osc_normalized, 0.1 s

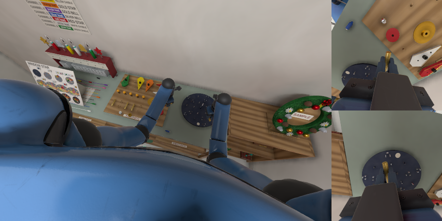R 494 -192 129, 0 1 -100, -35 94 1, 12. L 514 118 130, 0 0 -100, 80 60 0, 12. Base. Camera 91 15 881, 44 12 -89, 27 -96 0

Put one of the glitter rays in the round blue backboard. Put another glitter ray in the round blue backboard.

[-0.001, 0.002, -0.028, 0.000, 0.000, 0.000, 1.00, 0.007, -0.028, -0.003, 0.000, 0.000, 0.000, 0.99, 0.000, 0.000, 0.000]
